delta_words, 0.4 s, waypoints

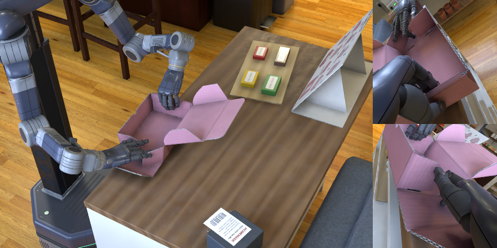R -247 1309 1226, 29 93 22, 79 -37 49, 0, tips 56 103 74, 27 144 96, 2 91 124, -30 143 98, -40 124 83. L -121 1275 1488, -1 100 -4, 42 4 91, 7, tips 16 -28 123, 21 -50 125, 4 -51 124, -12 -51 120, -27 -48 109. Base. Camera 1320, -3 68 74, 100 4 0

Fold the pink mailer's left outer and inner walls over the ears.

R up 1 near 3 cw 2t501500501i500501499m500498500r511488512l505500501 L right 2 down 6 away 5 tipaway 0 close 7t504469488i497524487m501511494r500502499l500502499 B500500500
